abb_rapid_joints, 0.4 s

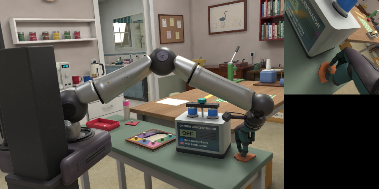R joints 57 69 -29 54 -114 -78 61, 369 -528 26, -1 0 -100, 91 41 -1, 12, tips 15 28 124, 15 66 126, 6 43 74, -10 40 66, -21 39 59. Torso joints 654. Camera -578 -569 451, 89 41 -19, 41 -91 -8
MoveAbsJ [57.4,69.3,-29.1,53.8,-113.8,-78.5,60.5], vmax, fine, tool0;
g_MoveTo 12.1;
Set_thumb [15.3,27.7,124.2];
Set_index [15.0,66.5,125.8];
Set_middle [6.4,43.3,74.0];
Set_ring [-10.1,40.0,65.9];
Set_little [-21.1,39.4,59.3];
Set_torso [653.7];

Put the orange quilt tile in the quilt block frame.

MoveAbsJ [57.4,69.4,-29.1,53.8,-113.7,-78.4,60.4], vmax, fine, tool0;
g_MoveTo 6.9;
Set_thumb [15.3,31.7,124.2];
Set_index [16.0,59.5,125.8];
Set_middle [6.2,43.4,73.6];
Set_ring [-10.1,39.8,65.7];
Set_little [-21.6,39.2,59.4];
